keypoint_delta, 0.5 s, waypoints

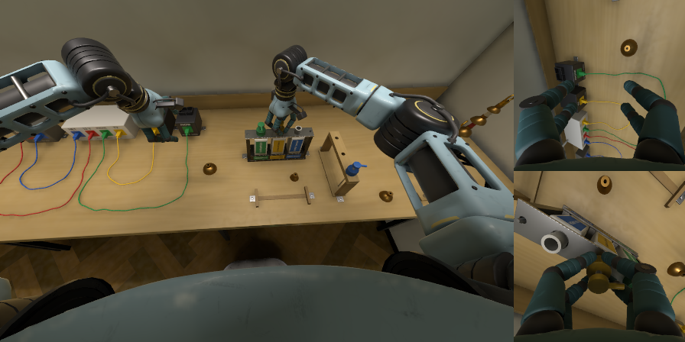R 82 444 456, 0 100 0, -81 0 -59, 5, tips 19 -11 129, 19 10 129, -19 12 130, -19 -13 130. L -255 349 372, -2 90 43, 5 43 -90, 66, tips 19 41 131, 19 -42 131, -19 -42 131, -19 41 131. Base. Camera 599, 0 85 53, 100 0 0

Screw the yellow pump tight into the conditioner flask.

R500500500498500476502500523t499506498i500487494m500485493r500518492 L499500501501502494501499502t500501500m500500500r500500500 B500500500
